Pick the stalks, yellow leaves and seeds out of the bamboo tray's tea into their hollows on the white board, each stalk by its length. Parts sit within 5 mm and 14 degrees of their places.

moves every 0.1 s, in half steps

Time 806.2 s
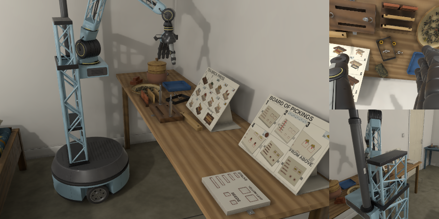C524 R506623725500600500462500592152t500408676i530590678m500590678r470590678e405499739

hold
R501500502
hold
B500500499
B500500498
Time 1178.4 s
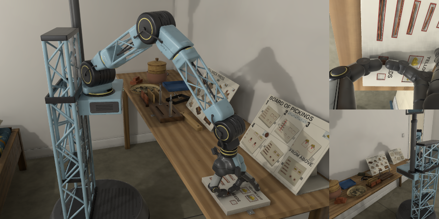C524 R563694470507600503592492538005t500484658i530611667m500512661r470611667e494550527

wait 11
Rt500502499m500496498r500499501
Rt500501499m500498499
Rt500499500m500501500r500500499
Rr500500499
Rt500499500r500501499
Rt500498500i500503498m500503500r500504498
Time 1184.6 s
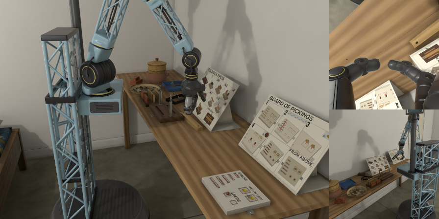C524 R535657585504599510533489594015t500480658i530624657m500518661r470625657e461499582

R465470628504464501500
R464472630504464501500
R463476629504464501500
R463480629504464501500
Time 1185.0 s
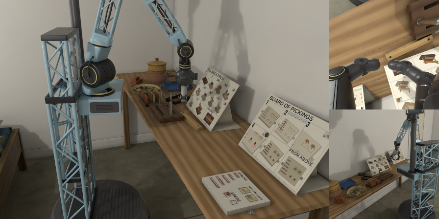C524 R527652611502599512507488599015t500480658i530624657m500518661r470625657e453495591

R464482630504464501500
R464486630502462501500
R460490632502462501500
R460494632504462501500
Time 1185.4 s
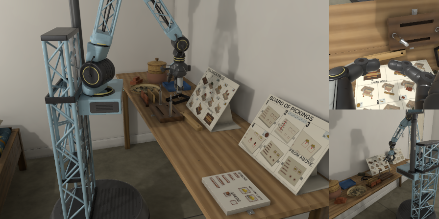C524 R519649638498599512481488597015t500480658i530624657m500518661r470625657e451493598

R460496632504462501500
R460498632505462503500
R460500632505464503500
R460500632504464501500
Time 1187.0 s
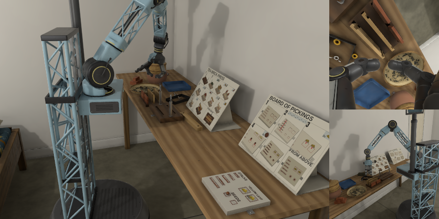C524 R481660744483598505408482535015t500480658i530624657m500518661r470625657e486519647

R452542619504472501500
R452544619502472501500
R452544619502474499500
R452544619502476499500
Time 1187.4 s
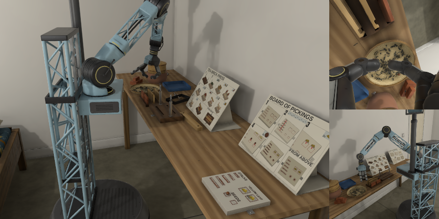C524 R471669768482598502403481516015t500480658i530624657m500518661r470625657e489535668

R452542617502478499500
R453544617502478501500
R454542612504480501500
R459538601504484499500
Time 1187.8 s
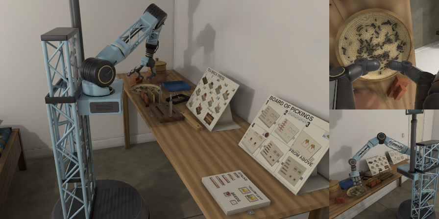C524 R462678792480598499402480501015t500480658i530624657m500518661r470625657e486554689

R466532588504486499500
R471528574502490499500
R477526560502492499500
R481522545502494499500
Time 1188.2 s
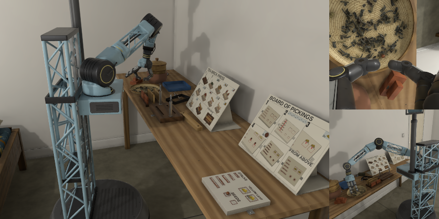C524 R456684807480598498402480494015t500480658i530624657m500518661r470625657e479568702

R488520530
R496512516
R499504504502500499500
hold
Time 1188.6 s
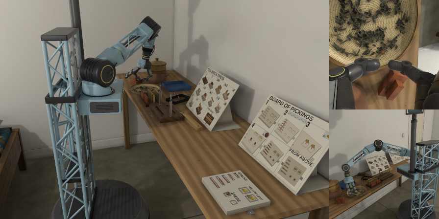C524 R455686810481598498402481492015t500480658i530624657m500518661r470625657e477573705

hold
R500498500
hold
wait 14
R497518497t500499500m500501499
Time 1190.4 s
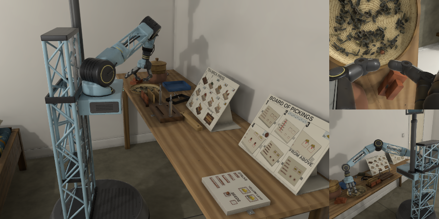C524 R455686810481598499402481492015t500480658i530624657m500518661r470625657e477572705

R493536496
R493546496
R498540499t500499500m500501500
R499530498
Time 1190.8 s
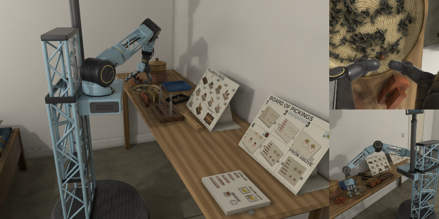C524 R453694809481598498402481492016t500479658i530624657m500519660r470625657e477576707

R500522500
R500516500
R500512500
R499506498
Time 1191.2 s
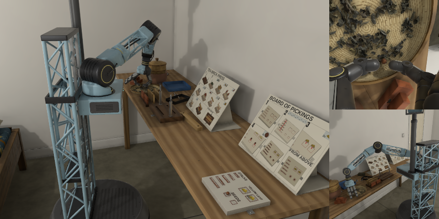C524 R453698809481598498402481492017t500479658i530624657m500519660r470625657e477579707

R499504498
hold
hold
hold
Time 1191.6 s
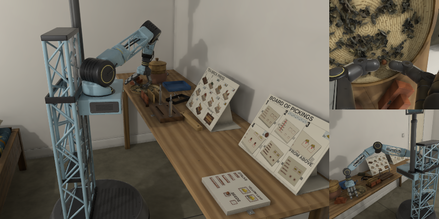C524 R453698809481598499402481492017t500479658i530624657m500519660r470625657e477579707

hold
hold
hold
hold
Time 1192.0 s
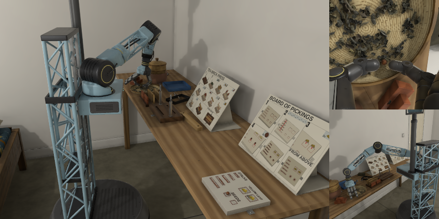C524 R453698809481598499402481492017t500479658i530624657m500519660r470625657e477579707

hold
hold
hold
hold
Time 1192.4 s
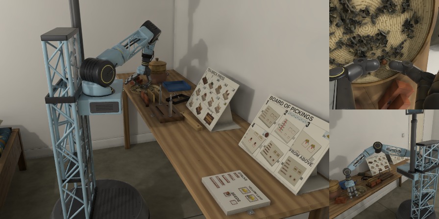C524 R453698809481598499402481492017t500479658i530624657m500519660r470625657e477579707

hold
hold
hold
hold
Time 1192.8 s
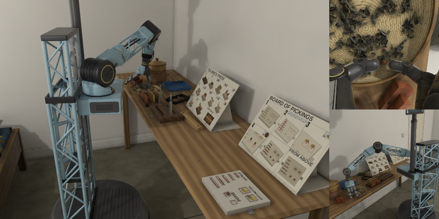C524 R453698809481598499402481492017t500479658i530624657m500519660r470625657e477579707

hold
hold
hold
hold
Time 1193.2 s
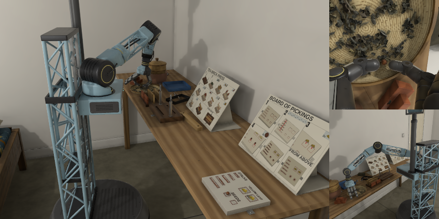C524 R453698809481598499402481492017t500479658i530624657m500519660r470625657e477579707

Rt500501500m500499500
Rt500505500m500496500
Rm500495500
Rt500505500m500495500
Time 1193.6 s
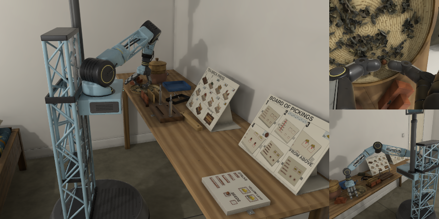C524 R453698809481598499402481492011t500482658i530624657m500516660r470625657e477579707

Rt500504500m500495500
Rt500503500m500495500
Rt500503500m500495500
R500500500t500500499i500499501m500498499r500499501
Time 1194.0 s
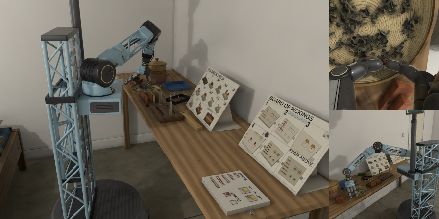C524 R453698809481598499402481492004t500485659i530624657m500513661r470625657e477579707

Rt500502499i500494505m500496498r500496503
Ri500493506r500495505
Rt500502499i500493506r500494505
Ri500494505r500493506
